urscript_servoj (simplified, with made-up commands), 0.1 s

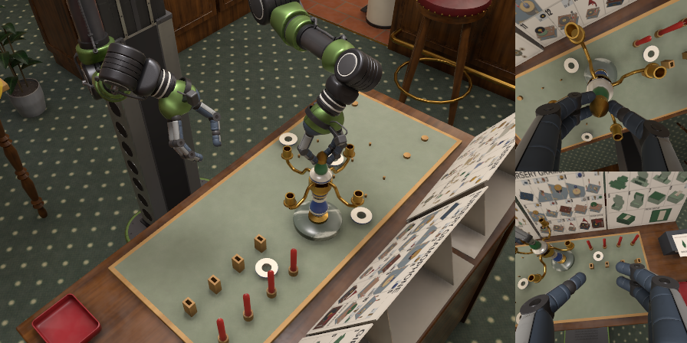R joints 18 1 130 51 -104 84, 523 -250 358, 57 0 -82, 0 -100 -1, 42, tips 0 -30 145, 12 29 147, -12 29 147. L joints -17 45 51 40 -101 86, 662 -27 258, 0 0 -100, -46 -89 0, 16, tips 0 16 145, 12 -16 146, -12 -17 146. Torso joints 838. Base. Camera 1182 -725 1112, -50 48 -72, 72 70 -4
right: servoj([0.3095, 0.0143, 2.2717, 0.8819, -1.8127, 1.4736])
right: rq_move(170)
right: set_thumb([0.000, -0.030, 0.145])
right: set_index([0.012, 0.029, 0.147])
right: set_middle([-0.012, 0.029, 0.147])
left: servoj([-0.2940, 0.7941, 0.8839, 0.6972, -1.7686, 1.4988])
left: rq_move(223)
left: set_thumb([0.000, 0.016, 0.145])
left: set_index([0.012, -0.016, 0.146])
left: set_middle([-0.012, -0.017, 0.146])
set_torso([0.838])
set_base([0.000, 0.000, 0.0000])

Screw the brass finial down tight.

right: servoj([0.3089, 0.0146, 2.2707, 0.8814, -1.8121, 1.4735])
right: rq_move(171)
right: set_index([0.012, 0.028, 0.146])
right: set_middle([-0.012, 0.029, 0.146])
left: servoj([-0.2965, 0.8459, 0.7888, 0.6738, -1.8443, 1.3232])
left: rq_move(253)
left: set_thumb([0.000, -0.016, 0.126])
left: set_index([0.012, 0.009, 0.134])
left: set_middle([-0.012, 0.008, 0.135])
set_base([0.000, 0.000, -0.0003])
